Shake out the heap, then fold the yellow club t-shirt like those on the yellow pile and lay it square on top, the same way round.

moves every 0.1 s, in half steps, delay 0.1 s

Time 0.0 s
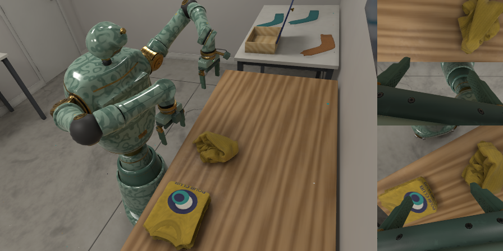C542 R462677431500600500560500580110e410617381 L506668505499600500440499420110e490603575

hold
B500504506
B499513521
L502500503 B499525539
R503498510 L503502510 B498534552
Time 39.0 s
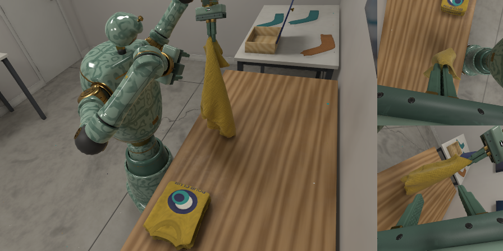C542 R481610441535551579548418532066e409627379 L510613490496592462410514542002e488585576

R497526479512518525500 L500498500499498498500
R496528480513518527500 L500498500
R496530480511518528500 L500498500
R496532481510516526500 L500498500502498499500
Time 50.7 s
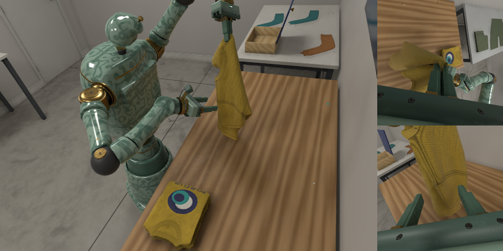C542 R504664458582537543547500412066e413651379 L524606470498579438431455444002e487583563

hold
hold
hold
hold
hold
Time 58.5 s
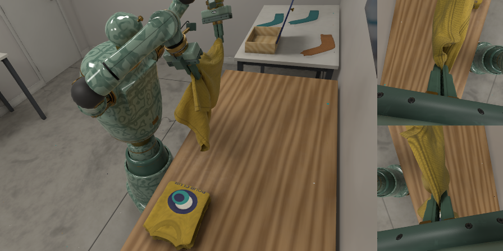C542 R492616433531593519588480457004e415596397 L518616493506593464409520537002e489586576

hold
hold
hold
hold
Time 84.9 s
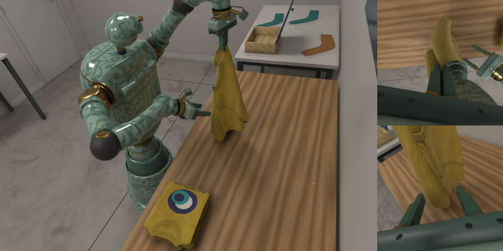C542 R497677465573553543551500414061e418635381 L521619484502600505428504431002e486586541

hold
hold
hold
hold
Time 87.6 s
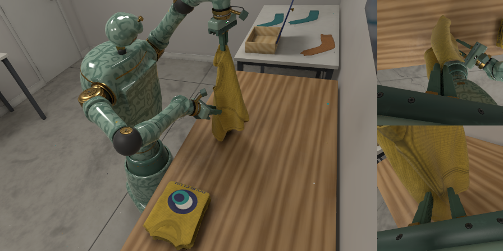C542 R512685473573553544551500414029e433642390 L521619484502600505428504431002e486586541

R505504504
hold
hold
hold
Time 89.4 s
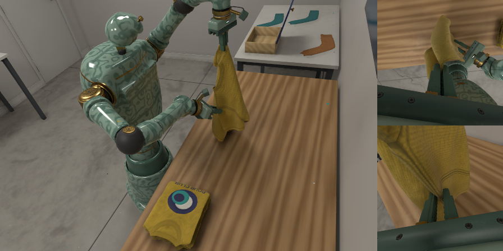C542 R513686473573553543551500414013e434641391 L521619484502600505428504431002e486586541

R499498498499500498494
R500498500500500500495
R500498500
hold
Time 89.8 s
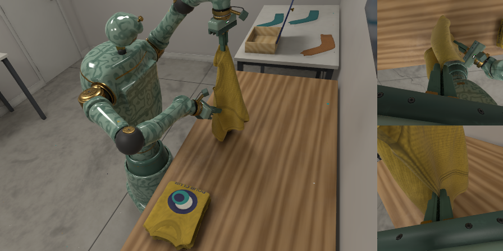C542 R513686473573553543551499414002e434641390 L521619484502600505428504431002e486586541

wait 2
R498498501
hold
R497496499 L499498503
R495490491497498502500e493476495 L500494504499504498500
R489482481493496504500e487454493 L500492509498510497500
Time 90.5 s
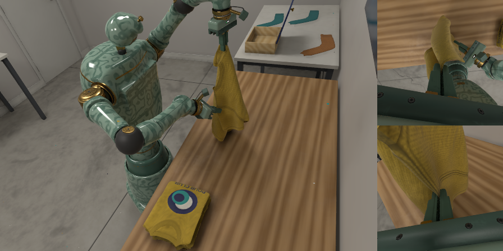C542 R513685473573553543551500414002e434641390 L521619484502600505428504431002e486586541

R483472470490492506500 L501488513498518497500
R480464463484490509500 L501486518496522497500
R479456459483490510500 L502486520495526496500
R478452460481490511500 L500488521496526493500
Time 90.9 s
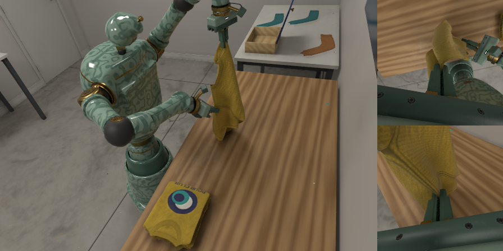C542 R509678465567562542557494418002e428624389 L522617487505600501417505444002e486584547

R478450460481490511500 L499488519497526495500
R479450459481490511500 L500490516497528495500
R479448459483490510500 L502492515495528496500
R479448462481490511500 L502492515495528496500
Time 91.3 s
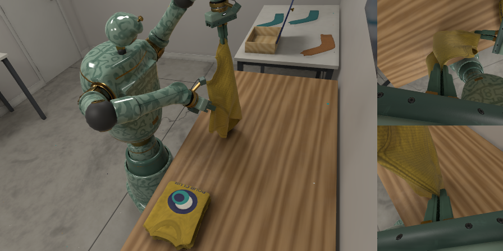C542 R504668456558572537564488424002e419610389 L522615491509600497408507462002e486583554

R481446465481490511500 L499494514497528495500
R481444465481488511500 L496496514497528495500
R481444465481488511500 L497496511495528496500
R480444468481488511500 L497498511495526496500
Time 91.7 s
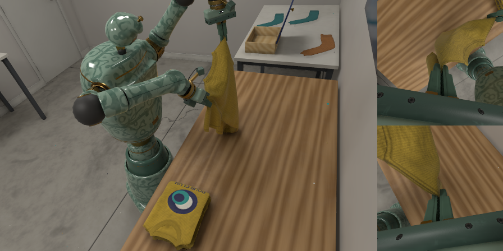C542 R500656448550581531571483432002e414604390 L522614493511599492402509481002e487583560

R481442470481490511500 L497498511497526495500
R482440469481490511500 L496500509497528495500
R482440469481490511500 L495500507494528494500
R483440470481488511500e490462526 L494502506494528494500
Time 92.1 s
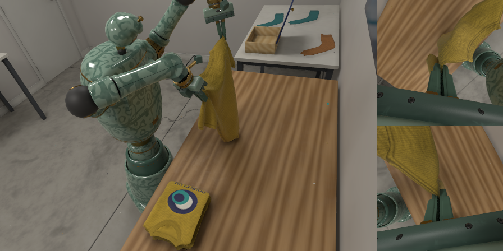C542 R496645442542587525577481439002e411600392 L522614495512598488401512499002e488584564

R484438472481488511500 L496502505497526495500
R484436472481490511500 L495504503497528495500
R485436474481490511500 L492504502495528496500
R485436477480490509500 L491506500495526496500
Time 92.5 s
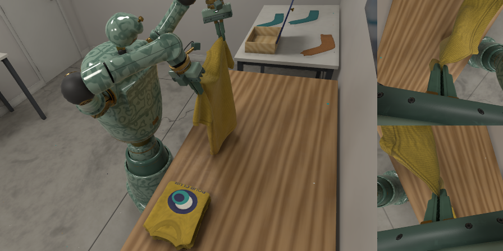C542 R493631436532594515584479449002e410590399 L520615496513597481404517521002e489586570

R487438480482490508500e507474528 L491506500497526495500
R489444484484490509500e510480526 L492506498497524495500
R492456486488492507500 L493504495498518497500
R495472491491496505500 L495504498499512498500
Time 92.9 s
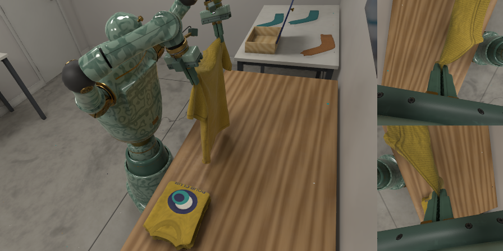C542 R490620432526596507588479457002e411586404 L519617495512597477408520535002e490587573

R497486495495498503500
hold
L500498500
hold
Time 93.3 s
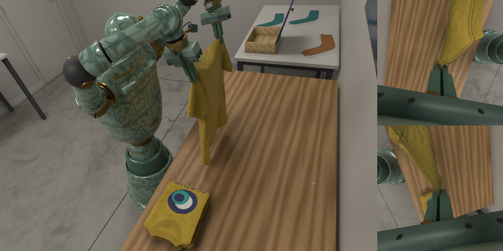C542 R490617431524597504589480459002e411584407 L519617495512596476410520538002e491588574

hold
hold
hold
hold
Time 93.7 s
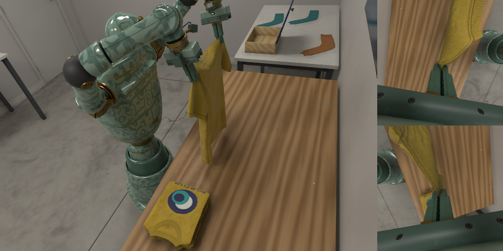C542 R490617431524597504589479459002e411584407 L519617495512596476410520538002e491588573

hold
hold
hold
hold
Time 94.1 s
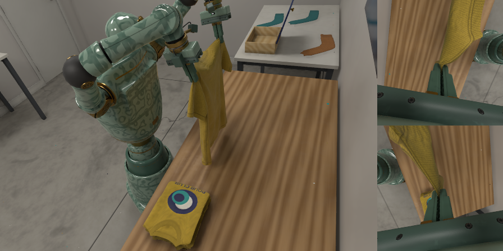C542 R490617431524597504589479459002e411584407 L519617495512596476410520538002e491588573

hold
hold
hold
hold
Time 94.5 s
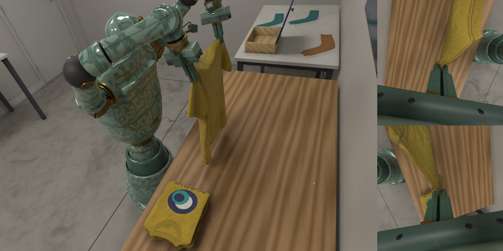C542 R490617431524597504589479459002e411584407 L519617495512596476410520538002e491588573

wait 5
R506474494496500493500e502502499 L509474500496500493500
R516448487493500483500e502498503 L521448497492500486500
R526430481491502475500e498488513 L530430492489498476500
R529440482488502475500e497490511 L534440490490498474500
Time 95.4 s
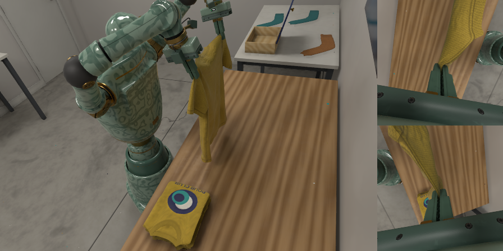C542 R493611429532595501587471459002e411583408 L522610495518595473411527537002e488585572

R496540500500500504500e501514481 L497538504502500503500
R462638519515496535500e509542454 L461638517515504535500
R467620514516496532500 L466622517514504533500
R490530503506500510500 L491532505506502510500
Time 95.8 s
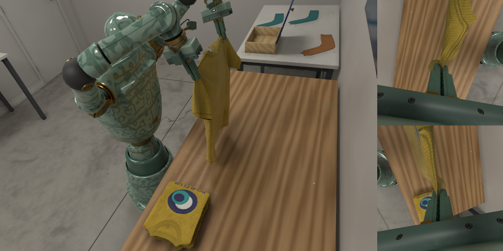C542 R491619430528596502588475459002e412587404 L521619496515596475410524538002e492589575

R517414490491502480500 L518414492490498478500
R540342482481502458500 L540342482480496456500
R533376486485502465500 L532376487485496465500
R510468497494502490500 L511468496496498489500
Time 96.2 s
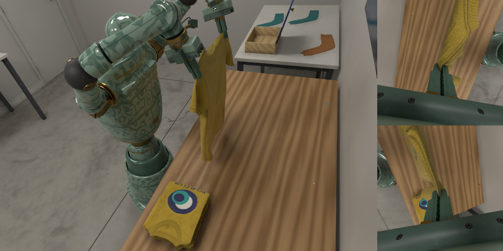C542 R495608428536593499585466460002e412584407 L524608494524593470413534536002e489586573

R480584509509498520500 L481584506510502522500
R454656521519496542500 L453654519519504542500e541546528
R460620515514498533500 L462618519514504533500e530534520
L481544511506502515500e511514508
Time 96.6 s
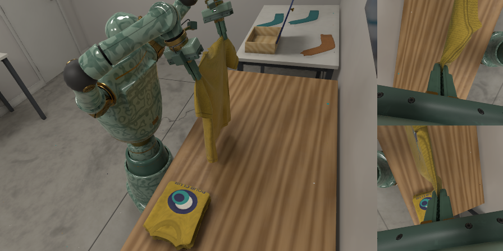C542 R491623430524597504589479459002e412589402 L520623496512596476410520538002e493591576

R490488503 L492488507501500502500
R494470501499500498500 L496470505
R499468498498500497500 L501468502500500496500
R501476497500500496500 L500476500498500497500
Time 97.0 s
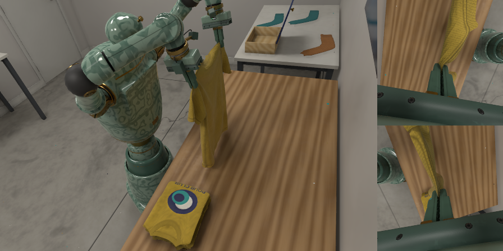C542 R489622430523597504589481459002e412588403 L519621497509597477410518539002e492590575

R500484500 L500486500498500497500
hold
hold
hold
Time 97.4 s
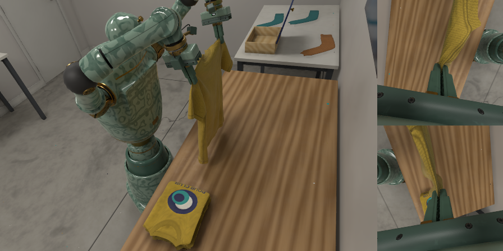C542 R489618430525597504589479459002e412587403 L519618497512596476410520538002e491589575

hold
hold
hold
hold
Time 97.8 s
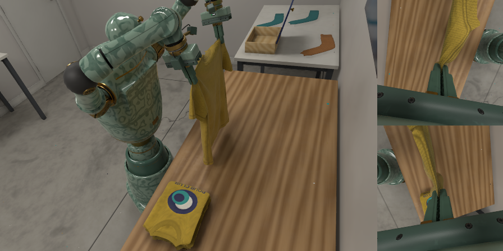C542 R490619430525597504589479459002e412587403 L519618497512596476410520538002e491589575

hold
hold
hold
hold
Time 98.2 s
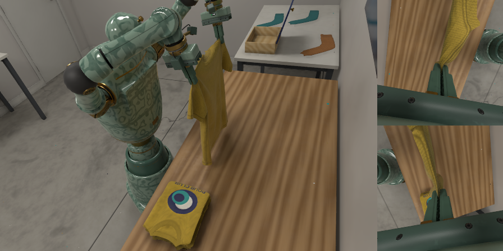C542 R490619430525597504589479459002e412587403 L519618497512596476410520538002e491589575

hold
hold
hold
hold
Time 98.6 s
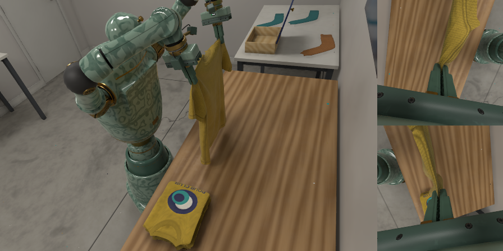C542 R490619430525597504589479459002e412587403 L519618497512596476410520538002e491589575

hold
hold
hold
hold
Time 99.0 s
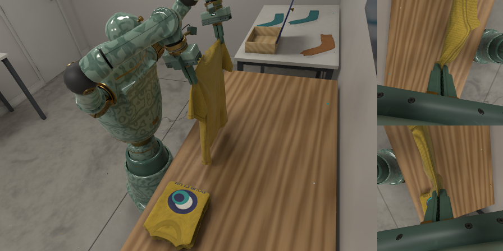C542 R490619430525597504589479459002e412587403 L519618497512596476410520538002e491589575

hold
hold
hold
hold
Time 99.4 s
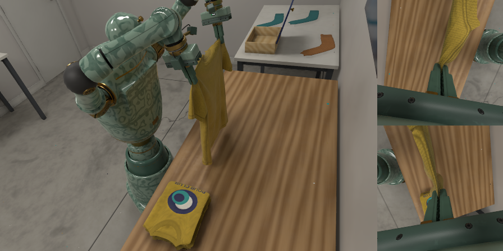C542 R490619430525597504589479459002e412587403 L519618497512596476410520538002e491589575

hold
hold
hold
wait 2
R497500502500502500500 L503498498502502499500
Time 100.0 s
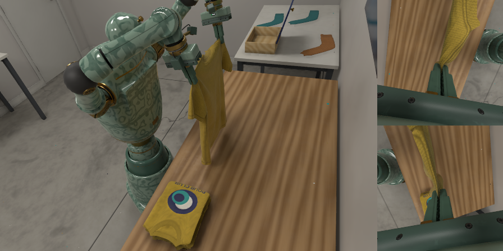C542 R490619430525597504589479459002e412587403 L519618497512596476410520538002e491589575

R493500504500506500500 L510498497503506496500
R491498505501510502500 L515500494502510495500
R489498509501514502500 L520500491502512492500
R486500512503518501500e490490506 L528500489504516491500
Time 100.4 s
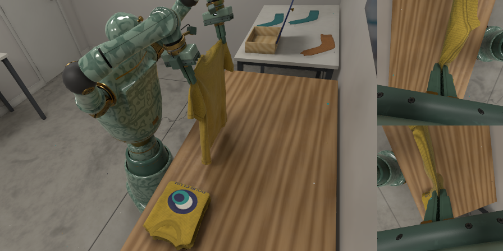C542 R488619430524597503586480454002e411587403 L522618496513596477413522543002e492589574

R483500514503522501500 L534500488505520488500
R482500517504524503500 L535500485506522485500
R481500520504524503500 L537500484507522484500
R485500522504524503500e500500500 L538500481506522485500
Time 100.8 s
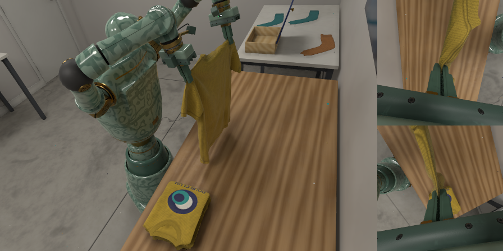C542 R485619434523597501578482440002e409585405 L529618493518596478422528556002e492589569

R485500522504526503500e505504497 L537500480506522485500
R486500524504526503500e504502500 L536498478506524485500
R487500526503526501500 L535498476506524485500
R487500526503526501500 L532500475506522485500
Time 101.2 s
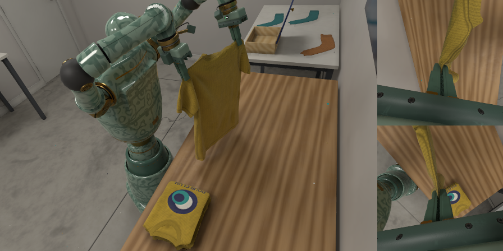C542 R482619438522597499565484426002e409585405 L537619488523595478436532570002e493589562

R488498527504524503500 L530500476506522485500
R491498528505524502500 L529500475506522485500
R493500529504526500500 L528500473506522485500
R493500529503526501500 L527498471507524484500
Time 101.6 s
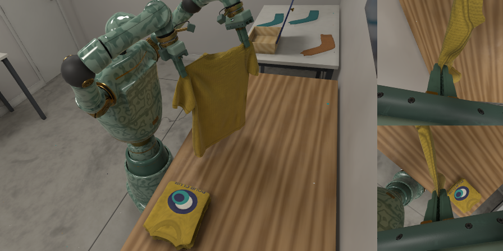C542 R480619444521598497550487415002e410584407 L544619482529593478452534581002e494591555

R493500529504526503500 L526498472507524484500
R494500531504526503500 L525500470506522485500
R497500531503524501500 L524498469506522485500
R500498532503524501500 L522498469506524485500
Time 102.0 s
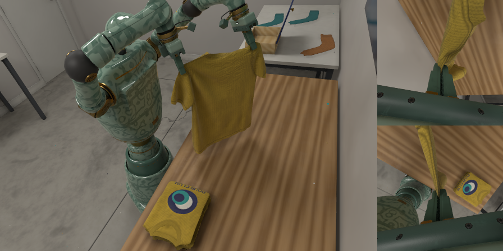C542 R479620450519598495533489406002e412582411 L550619475535591477470534589002e494593547

R501500531504526503500 L520498470506522485500
R502500533504526503500 L517500470506522485500
R502500533503524501500 L516500468506522485500
R505500534503524501500 L514498467506524485500
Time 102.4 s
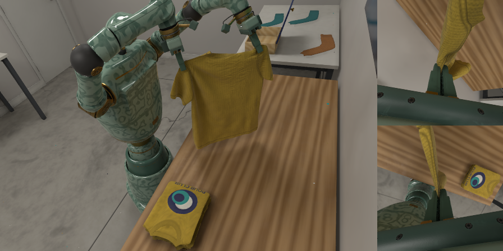C542 R480620457516598494515491402002e415580416 L554619469539588475489532594002e494595540

R507500533503526501500 L514498467506524485500
R509500532503526501500 L512500468507522487500
R510498531504524500500 L511500471505520488500
R507500526503518501500 L507498476503518489500
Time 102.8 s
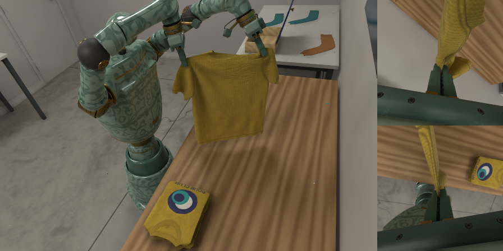C542 R482620465514599493495494400002e420579423 L557619461543585471510527596002e493599531

R505500522503514501500 L504496479503514489500
R503500517502512499500 L503498485502510492500
R501498511502508499500 L500500488502508495500
R501498506500504500500
